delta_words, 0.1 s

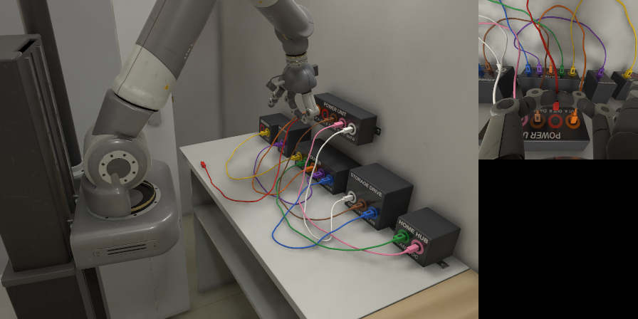R 187 434 1080, 16 98 10, -43 -3 90, 0, tips 0 -14 158, 30 126 156, 0 8 160, -30 123 158. Camera 648, 0 47 88, 100 0 0

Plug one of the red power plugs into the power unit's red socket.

R right 3 down 1 away 1 tipaway 0t500502498i500500500m500495497r500504496
